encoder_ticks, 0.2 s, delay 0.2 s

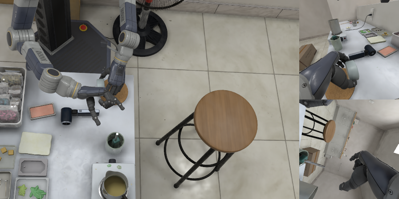R joints 63 30 -43 90 79 -55 -127, 607 -329 290, 94 -15 -31, 20 98 10, 59, tips 15 -4 124, 15 97 125, 6 43 74, -10 40 66, -22 39 60. L joints -19 28 -27 65 39 -47 2, 447 -197 72, -25 -41 -88, -78 63 -7, 62, tips 15 -10 125, 21 -87 126, 4 -87 125, -12 -81 122, -28 -83 109. Torso joints 609. Camera 873 -707 1560, -15 38 -91, 72 68 16
2767,2393,1563,3077,2949,1427,606,59,15,-4,124,15,97,125,6,43,74,-10,40,66,-22,39,60,1836,2364,1738,2784,2496,1514,2072,62,15,-10,125,21,-87,126,4,-87,125,-12,-81,122,-28,-83,109,609

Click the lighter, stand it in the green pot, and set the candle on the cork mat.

2767,2393,1563,3077,2949,1427,606,59,16,-4,124,15,97,125,6,43,74,-10,40,66,-21,39,60,1852,2365,1759,2731,2625,1528,1978,47,17,-33,122,21,-73,125,4,-77,124,-12,-81,122,-28,-83,109,609
